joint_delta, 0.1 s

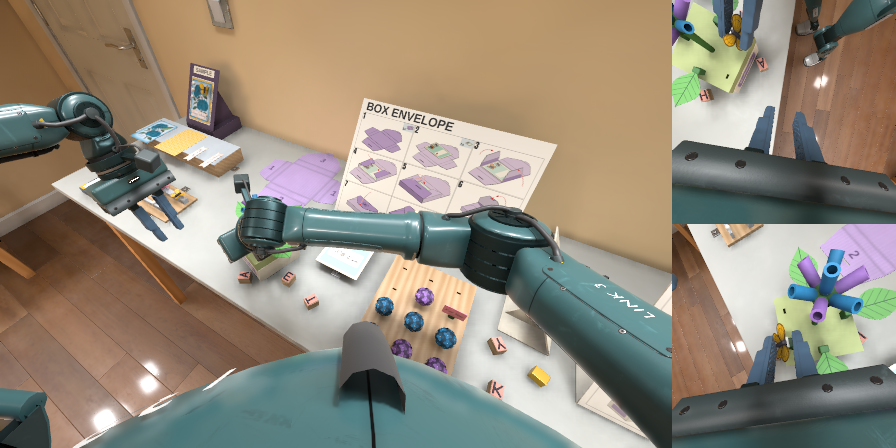R joints 67 -7 -91 80 -142 61 50, 456 218 120, 44 44 -78, 71 -71 0, 21. L joints 101 67 -113 92 -66 80 -99, 429 347 177, -17 -29 -94, -87 49 0, 24. Torso joints 464. Base. Head 5 48. Camera 108 7 571, 67 6 -74, 9 -100 0

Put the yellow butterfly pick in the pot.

R497500498497498497500498
